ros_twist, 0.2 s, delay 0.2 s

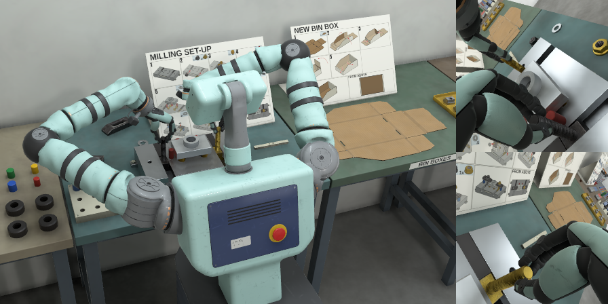R 472 -84 127, 0 0 -100, 31 -95 0, 10, tips 10 26 104, 20 50 105, 6 48 104. L 471 93 126, 0 0 -100, 3 100 0, 9, tips 15 -27 104, 19 -48 105, 5 -50 105. Base. Camera -892 449 1135, 74 -31 -60, -36 -93 4

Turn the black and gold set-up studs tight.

right_twist: {linear: {x: -0.003, y: 0.001, z: -0.001}, angular: {x: 0.01, y: 0.04, z: 2.11}}
right_gripper: {position: 0.017}
right_thumb: {thumb_x: 0.003, thumb_y: -0.009, thumb_z: 0.001}
right_index: {index_x: 0.000, index_y: 0.000, index_z: 0.000}
right_middle: {middle_x: 0.000, middle_y: 0.000, middle_z: 0.000}
left_twist: {linear: {x: -0.002, y: 0.002, z: 0.002}, angular: {x: 0.01, y: -0.01, z: 2.11}}
left_gripper: {position: 0.016}
left_thumb: {thumb_x: 0.000, thumb_y: 0.006, thumb_z: -0.004}
left_index: {index_x: -0.005, index_y: -0.009, index_z: 0.000}
left_middle: {middle_x: 0.000, middle_y: -0.007, middle_z: -0.002}
cmd_vel: {linear: {x: 0.000, y: 0.000}, angular: {z: 0.00}}
